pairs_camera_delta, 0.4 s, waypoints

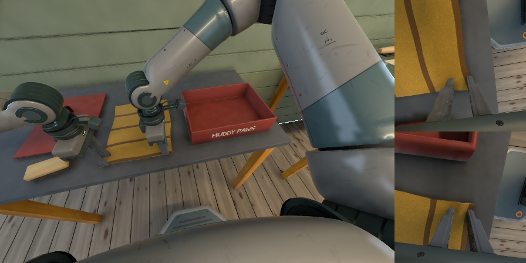R -126 63 514, 0 61 79, 20 77 -60, 27. L -340 100 484, 0 61 79, 19 77 -60, 27. Base. Camera 459, 0 -62 -79

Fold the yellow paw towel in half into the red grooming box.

R: position x=-1 y=-3 z=+6 rotation rx=-0.1 ry=+0.0 rz=-0.3 grip=-14 | L: position x=-1 y=-2 z=+5 rotation rx=-0.2 ry=+0.0 rz=+0.0 grip=-14 | base forward=+0 left=+0 turn_left=+0.0
